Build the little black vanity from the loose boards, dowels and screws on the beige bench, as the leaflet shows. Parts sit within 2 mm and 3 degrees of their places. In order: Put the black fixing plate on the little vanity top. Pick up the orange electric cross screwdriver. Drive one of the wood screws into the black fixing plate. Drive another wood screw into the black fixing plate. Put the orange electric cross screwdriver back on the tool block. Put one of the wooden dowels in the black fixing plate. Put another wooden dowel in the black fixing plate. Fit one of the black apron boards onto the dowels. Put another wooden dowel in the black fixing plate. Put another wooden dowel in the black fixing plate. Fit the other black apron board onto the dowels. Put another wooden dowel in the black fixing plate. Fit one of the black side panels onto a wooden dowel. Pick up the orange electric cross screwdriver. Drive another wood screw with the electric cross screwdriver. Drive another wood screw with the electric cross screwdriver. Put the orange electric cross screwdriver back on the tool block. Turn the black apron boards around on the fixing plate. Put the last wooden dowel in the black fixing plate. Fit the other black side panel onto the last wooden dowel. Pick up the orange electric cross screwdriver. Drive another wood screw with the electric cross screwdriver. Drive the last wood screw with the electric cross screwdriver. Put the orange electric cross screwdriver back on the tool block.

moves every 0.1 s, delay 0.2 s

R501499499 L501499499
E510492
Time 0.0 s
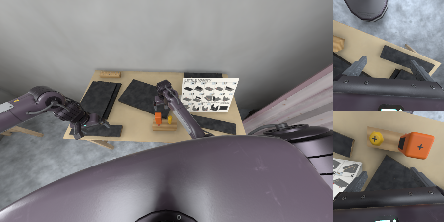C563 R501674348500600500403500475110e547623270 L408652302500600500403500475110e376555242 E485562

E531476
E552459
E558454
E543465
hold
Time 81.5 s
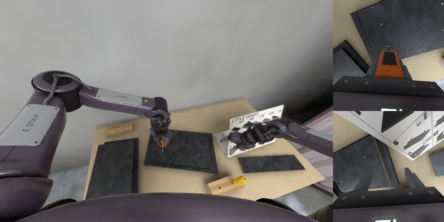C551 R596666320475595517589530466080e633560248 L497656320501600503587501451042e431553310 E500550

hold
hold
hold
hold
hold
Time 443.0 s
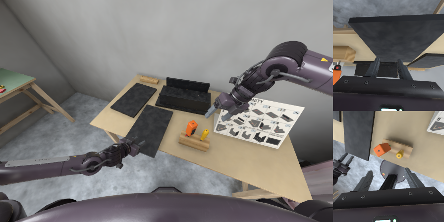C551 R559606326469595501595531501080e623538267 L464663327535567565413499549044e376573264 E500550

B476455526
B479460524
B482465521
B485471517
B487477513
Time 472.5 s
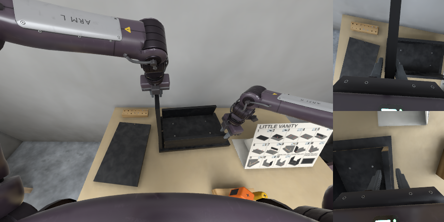C551 R588650329500600499509499400036e624551272 L492595352497594533600501508027e432508293 E500550

hold
hold
hold
hold
L499499499500500499517
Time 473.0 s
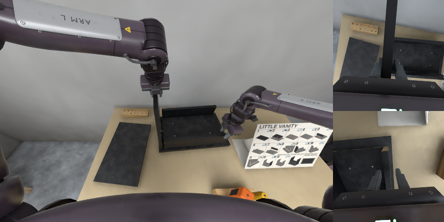C551 R588650329500600499509499400036e624551272 L492595352497594533600501508027e432508293 E500550

hold
hold
hold
hold
hold
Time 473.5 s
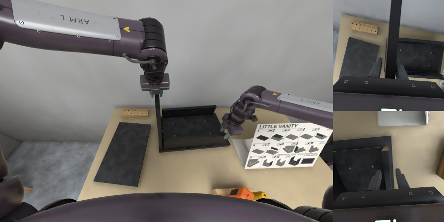C551 R588650329500600499509499400036e624551272 L492595352498594533600500508038e432508293 E500550

hold
hold
hold
hold
hold
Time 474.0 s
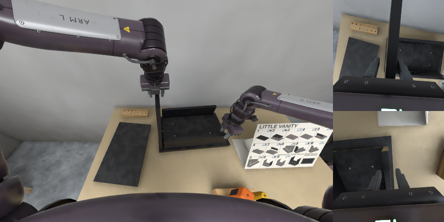C551 R588650329500600499509499400036e624551272 L492595352498594533600500508044e432508293 E500550

hold
hold
hold
hold
hold
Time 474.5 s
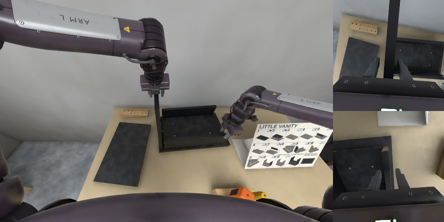C551 R588650329500600499509499400036e624551272 L492595352498594533600500508044e432508293 E500550

hold
hold
hold
hold
hold
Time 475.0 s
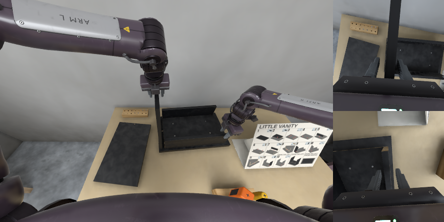C551 R588650329500600499509499400036e624551272 L492595352498594533600500508044e432508293 E500550

hold
hold
hold
L499499498500500500483
hold
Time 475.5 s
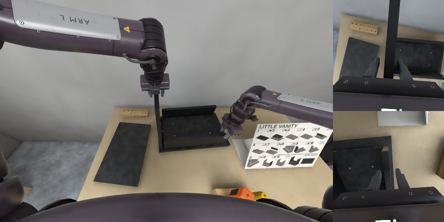C551 R588650329500600499509499400036e624551272 L492595352498594533600500508044e432508293 E500550

hold
hold
hold
hold
hold
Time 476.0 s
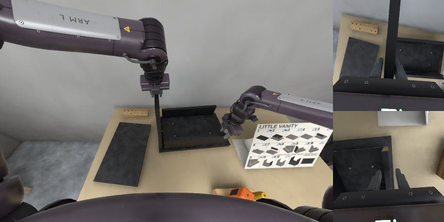C551 R588650329500600499509499400036e624551272 L492595352497595533600500508027e432508293 E500550

hold
hold
hold
hold
hold
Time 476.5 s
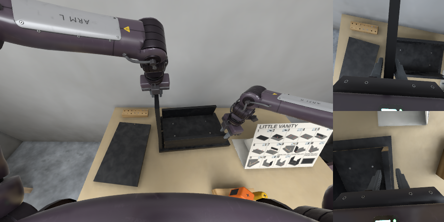C551 R588650329500600499509499400036e624551272 L492595352497595533600500508027e432508293 E500550

hold
hold
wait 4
L499500499501500500517
hold
L498499498500500500500
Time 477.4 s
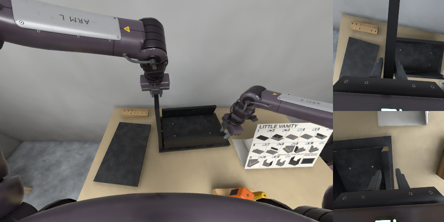C551 R588650329500600499509499400036e624551272 L492595352497594533600500508027e432508293 E500550

L498499498
hold
hold
hold
hold
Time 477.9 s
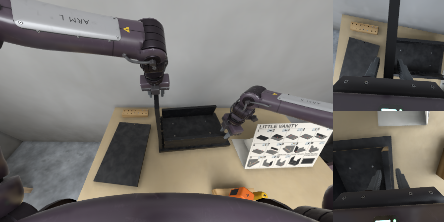C551 R588650329500600499509499400036e624551272 L492595352497594533600500508044e432508293 E500550

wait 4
L499495499
L499488499
L499480499
L499473498
L499469498
L498469498499499499466e505489491
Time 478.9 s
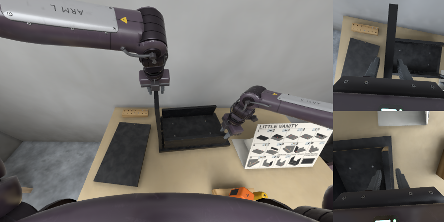C551 R588650328500600499509499400036e624551272 L492589352497594533600500508044e432506291 E500550

L497474498498495497500
L495481498496489495500
L493490497492483492500e500497497
L491496497490479488500e496500499
L491498497490476487500
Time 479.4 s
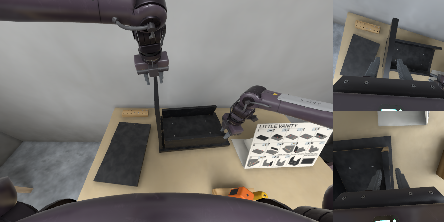C551 R588650329500600499509499400036e624551272 L491575352499596528598495520043e431501287 E500550

L490500496489475487500
L490500496489475487500e486508503
L491499496489475487500e484508501
L492499496489475487500e481513503
L492499497489475486500e479517504
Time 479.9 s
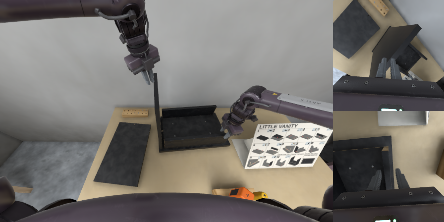C551 R588650328500600499509499400036e624551272 L486575350514598511575482564010e425504287 E500550

L492499498489474486500
L491499498489474487500
R499503499 L491499497489475487500
R499507499 L492499498489476487500
R500513499501501499500 L493503499490477488500
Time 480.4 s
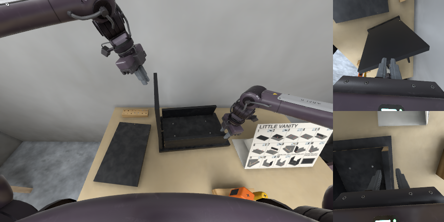C551 R588650329500600499509499400036e624551272 L483574350536593502530486594010e411513287 E500550

R500518500 L494510499492480490500
R499520499e495504509 L495523498494487492500
R499517499 L497535499497493495500
R500511500 L498545499499496498500
R500506499501500500464 L499549499
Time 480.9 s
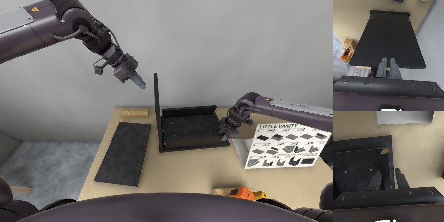C551 R588659329501600500508500400036e623553274 L480582350552585504494499600010e398526285 E500550

L500551498
R500500498500500500500 L500552498
L499552499
L499551499e504518508
R499501498 L499552499e507516509
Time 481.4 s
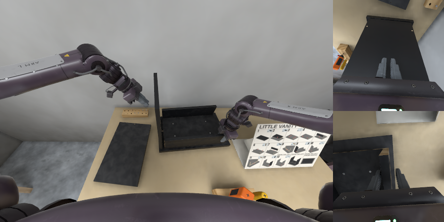C551 R588662329500600500508500400029e623554275 L480610350553585504492500600010e395539288 E500550

R498502496 L499550498e507519509
R497505496 L499551497
R496508496 L499551499
R496510496 L499552500
R495512496 L499551500500500500500
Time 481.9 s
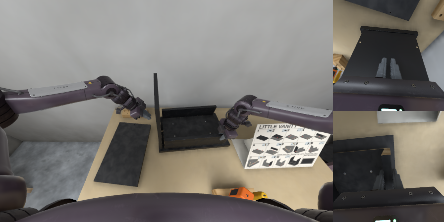C551 R588662330500600501508501400018e622555276 L480639350553585504492500600010e396550292 E500550

L499552500
L500550500500500500490e516523509
L502544500
L505536501
L508527501
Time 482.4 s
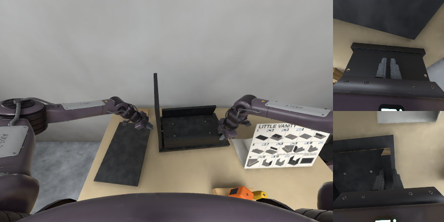C551 R588662330500600500508500400018e622555277 L480668350553585504492500600010e404565297 E500550

L509518501
L507511501
L505507500
hold
hold
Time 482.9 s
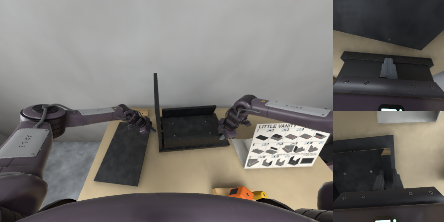C551 R588662330501600500508500400018e622555277 L484680351553585504492500600000e411573300 E500550

hold
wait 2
L499500501
L499501502
hold
hold
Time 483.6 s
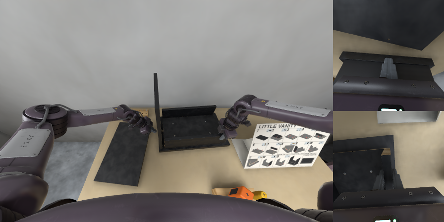C551 R588662330501600500508500400018e622555277 L484680351553585504492500600000e411574300 E500550

hold
L503499500
L506499500
L508499500
L509500500
L508500500
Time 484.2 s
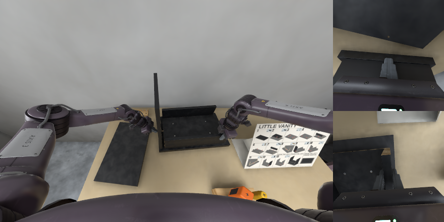C551 R588662330501600500508500400018e622555277 L486680351553585504492500600000e412574300 E500550

L506500500
L506499500
L505500500
L504500500
hold
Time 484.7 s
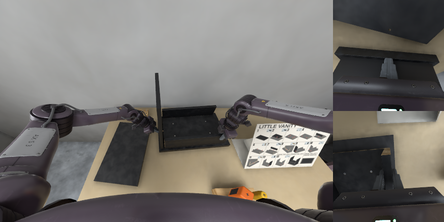C551 R588662330501600500508500400018e622555277 L490680351553585504492500600000e415575301 E500550

hold
hold
L504499500
L507499500
L509499500
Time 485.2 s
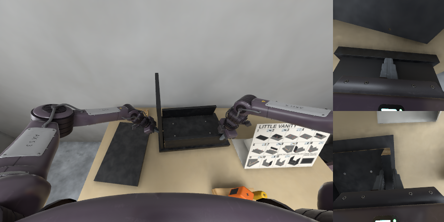C551 R588662330501600500508500400018e622555277 L490680351552585504492500600000e415575301 E500550

L511499500
L513499501
L515498501
L517497500501501498500
L518497500
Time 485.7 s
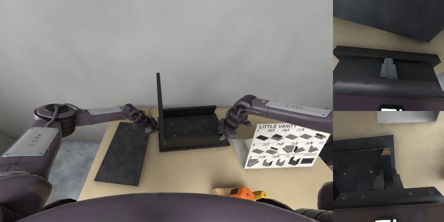C551 R589662330501600500508500400018e623555277 L492681352551586504491500600000e417575302 E500550

L518497500
L519497500
L521496500
L522496499
L523496499
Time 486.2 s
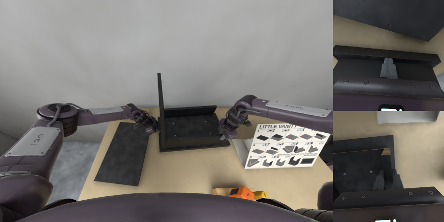C551 R589662330501600500508500400018e623555277 L493681352550587505491500600000e419575303 E500550

hold
L524496500
hold
L524496499
hold
hold
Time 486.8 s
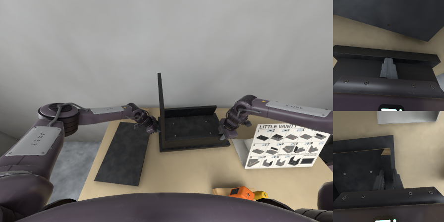C551 R589662330501600500508500400018e623555277 L493681352549587505490500600000e420575303 E500550

L520496498
L515496498
L510496498
L504496498
L498496498
L491495498
L486491498500501498500
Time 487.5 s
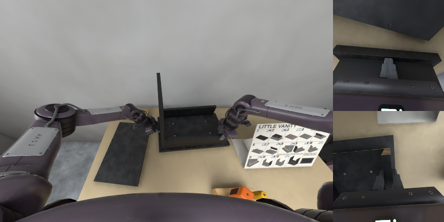C551 R588662330501600501508500400018e622555277 L492680351551586505492500600000e417575302 E500550

L487484498500501497500
L488479498500501497500
L488478497500501497500
L490483497
L494489499
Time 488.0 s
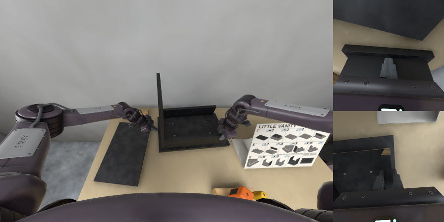C551 R588662330501600501508500400018e622555277 L486673351555583504493500600000e409572299 E500550

L497495500500501499500
hold
L499500500
hold
L499499499
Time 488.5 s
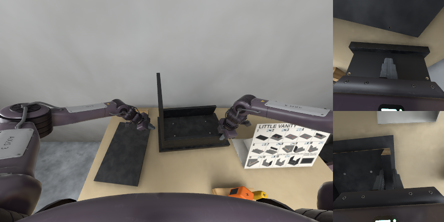C551 R588662330501600501508500400018e622555277 L483668350557582503494500600000e404569297 E500550

R496510496 L497492497501503500500
R497508496 L493484495502507501500
R497505496 L487471491504513501500e490477497
R498503496500500501518 L484460487506518501500e487468495
R499501496 L481454485506520502500
R499499497 L479451483506522502500
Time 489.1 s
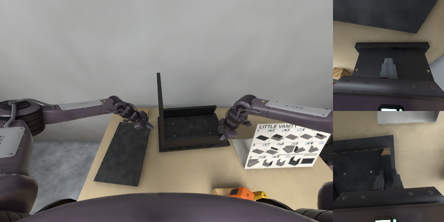C551 R588662330501600500508500400018e622555276 L480660347556583500506496600000e401563295 E500550

L479451482506523502500
R500498499 L480451483507522502500
L479451483507522503500
R500499499 L479451483506523503500e498467489
R500495499 L479451484506523502500e500468489
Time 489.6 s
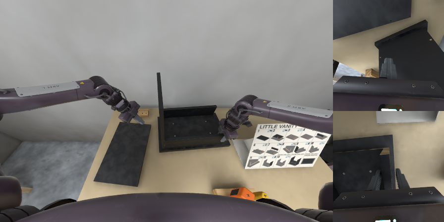C551 R588662329501600500508500400036e623554275 L469634339551585489544484588000e393545287 E500550

R500490499 L479451484506523502500e501470488
R499483499 L479451484506523502500e503470488
R499476498 L478451484506522502500
R498469495 L479452485506521503500
R497467489 L481457486506520503500
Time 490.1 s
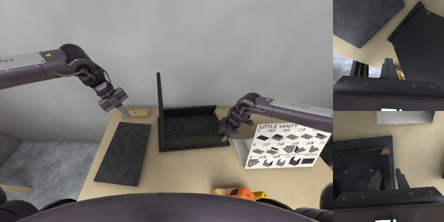C551 R588657329500600500508500400036e624553273 L458607331541589481577477559000e391528278 E500550

R495466484 L486467489504516502500
R494468480e506490487 L491478492502510501500e509481495
R495476482 L495489496501505500500e507487498
R496484487
R498492493
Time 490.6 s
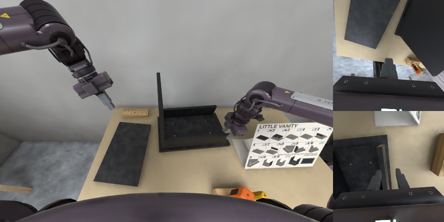C551 R586640323500600501508501400036e628548266 L449587325531592478592476530000e393516272 E500550

hold
L500500499
hold
hold
hold
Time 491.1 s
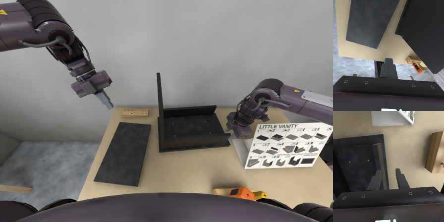C551 R585636319500600500508500400036e629548263 L449586325531592478593476528000e394515271 E500550

L500500498
R500501499 L500500497
hold
hold
hold
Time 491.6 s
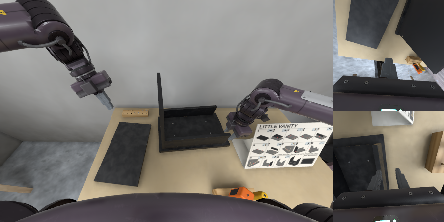C551 R585636319500600500508500400036e629548263 L449586325531592478593476529000e393515271 E500550

B498499498
B492495492
B482490482
B472485473
B464481465
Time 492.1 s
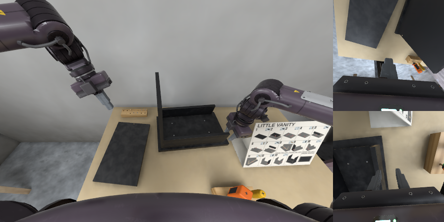C551 R586636319501600500508500400036e629548263 L449587324531592477593476529000e394515270 E500550

B457477458
B451474452
B446472448
B443471445
R499499499 B442471443
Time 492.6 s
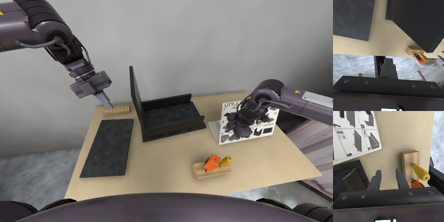C551 R585636319500600500508500400036e626548268 L449586324531592478593476529000e390515271 E500550

B442471443
B443471444
B446472447
B452475452
B458478458
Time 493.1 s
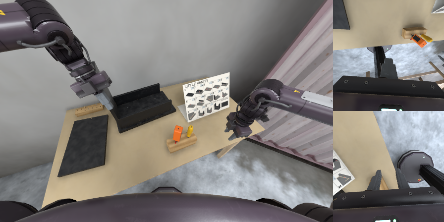C551 R585636319500600501508501400036e625548269 L449586324531593478593476529000e390515272 E500550

B465481465
B473485473
B481490482
B491495491
hold
